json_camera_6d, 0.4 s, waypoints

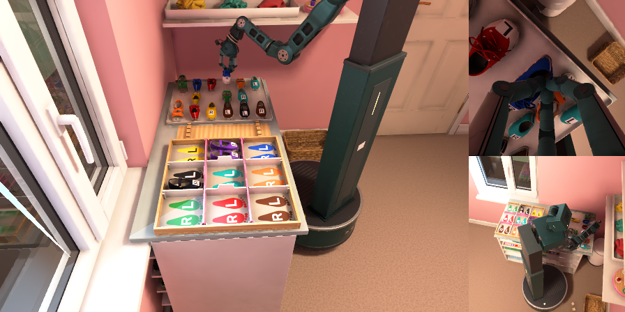R -27 -454 1570, -2 70 71, 97 -17 19, 0, tips 0 -10 151, 5 3 152, -6 3 151. Base. Camera 758, -1 -76 -65
{"arm": {"position": [-0.027, -0.454, 1.570], "rotation": [-0.256, -0.691, 0.676, 0.967, -0.168, 0.194], "gripper": 0.000, "thumb": [0.000, -0.010, 0.151], "index": [0.005, 0.003, 0.152], "middle": [-0.006, 0.003, 0.151]}, "base": [0.000, 0.000, 0.000]}

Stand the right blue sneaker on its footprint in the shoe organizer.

{"arm": {"position": [-0.028, -0.467, 1.559], "rotation": [-0.256, -0.689, 0.678, 0.967, -0.169, 0.193], "gripper": 0.037, "thumb": [0.000, 0.018, 0.132], "index": [-0.028, -0.015, 0.120], "middle": [0.027, -0.015, 0.120]}, "base": [0.000, 0.000, 0.000]}
